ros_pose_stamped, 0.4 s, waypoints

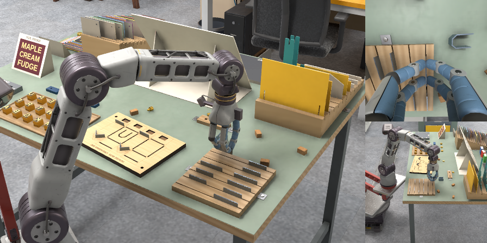R 837 -97 895, -1 0 -100, 90 44 0, 0, tips 18 -7 146, 18 7 146, -18 6 146, -18 -7 146. Base. Camera 124 -1143 1758, 41 74 -53, 87 -50 -3
pose: {position: {x: 0.8371, y: -0.0974, z: 0.8948}, orientation: {x: -0.531, y: -0.847, z: 0.002, w: 0.002}}
gripper: {position: 0.0000}
thumb: {thumb_x: 0.0184, thumb_y: -0.0068, thumb_z: 0.1458}
index: {index_x: 0.0184, index_y: 0.0066, index_z: 0.1459}
middle: {middle_x: -0.0184, middle_y: 0.0061, middle_z: 0.1463}
ring: {ring_x: -0.0184, ring_y: -0.0070, ring_z: 0.1459}
base: {forward: 0.0000, left: 0.0000, turn_left: 0.000}

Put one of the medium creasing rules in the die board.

pose: {position: {x: 0.7542, y: 0.0126, z: 0.9049}, orientation: {x: -0.556, y: -0.831, z: -0.004, w: 0.004}}
thumb: {thumb_x: 0.0184, thumb_y: 0.0014, thumb_z: 0.1419}
index: {index_x: 0.0184, index_y: -0.0040, index_z: 0.1410}
middle: {middle_x: -0.0184, middle_y: -0.0075, middle_z: 0.1402}
ring: {ring_x: -0.0184, ring_y: 0.0049, ring_z: 0.1400}
base: {forward: -0.0001, left: 0.0001, turn_left: 0.000}
